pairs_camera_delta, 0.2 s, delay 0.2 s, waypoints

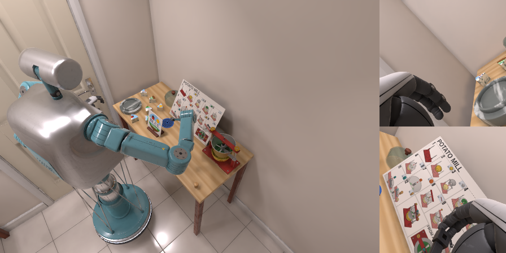R 7 -2 1283, -2 65 76, 33 -72 62, 72, tips 15 3 125, 24 90 125, 6 91 125. L -641 -151 1526, 19 25 95, -35 92 -17, 41, tips 15 -19 125, 24 -75 125, 7 -75 126. Base. Camera 1211, 0 -66 -75

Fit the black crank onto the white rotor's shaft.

R: position x=+136 y=+42 z=-41 rotation rx=+0.0 ry=+14.7 rz=+16.8 grip=-14 thumb thumb_x=+1 thumb_y=+11 thumb_z=+1 index index_x=+0 index_y=-6 index_z=+0 middle middle_x=+0 middle_y=-6 middle_z=+0 | L: position x=+0 y=+0 z=+0 grip=-1 thumb thumb_x=+0 thumb_y=+0 thumb_z=+0 index index_x=+0 index_y=+0 index_z=+0 | base forward=+0 left=-1 turn_left=+0.0
